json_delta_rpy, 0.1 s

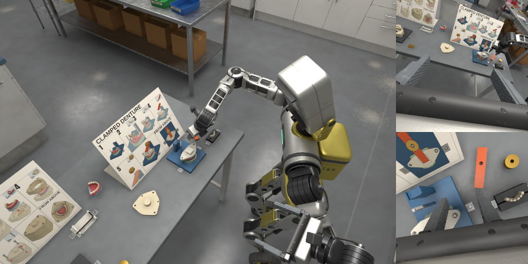R 494 -126 100, 32 -25 -91, -61 -79 0, 50. L 180 384 388, 83 -42 -37, -42 -90 10, 110. Base. Camera 326 665 1087, 12 -63 -77, -98 -17 -1

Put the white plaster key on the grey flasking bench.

{"right": {"position": {"x": 1.3, "y": 22.7, "z": 8.6}, "rotation": {"roll": 0.2, "pitch": 0.3, "yaw": 3.6}}}
